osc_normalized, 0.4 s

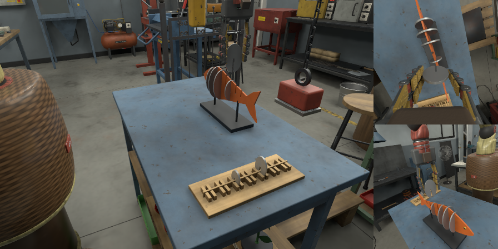R 760 129 256, 0 -1 -100, 99 -15 0, 60. Base. Camera 375 -613 459, 23 84 -50, 96 -29 -3

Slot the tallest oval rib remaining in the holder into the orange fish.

[-0.009, 0.220, -0.052, 0.002, 0.004, 0.378, 0.28, 0.000, 0.000, 0.000]
